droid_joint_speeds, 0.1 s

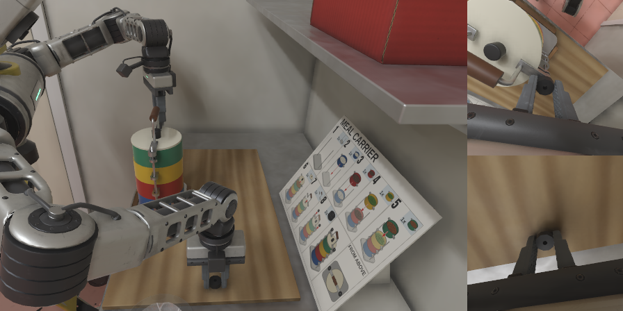R joints 87 68 -106 103 -96 71 -39, 412 -349 27, 0 0 -100, 96 -26 0, 25. L joints 108 23 -88 104 108 -94 88, 377 38 248, 0 0 -100, -11 99 0, 25. Torso joints 388. Base. Camera 262 -791 599, 32 81 -50, 94 -35 4

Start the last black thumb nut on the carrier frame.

[0.19, 0.07, 0.12, 0.29, 0.06, 0.30, 0.36, 1.00, 0.00, 0.01, 0.00, 0.01, 0.00, 0.01, 0.00, 1.00, 0.001, 0.000, 0.000, 0.00]
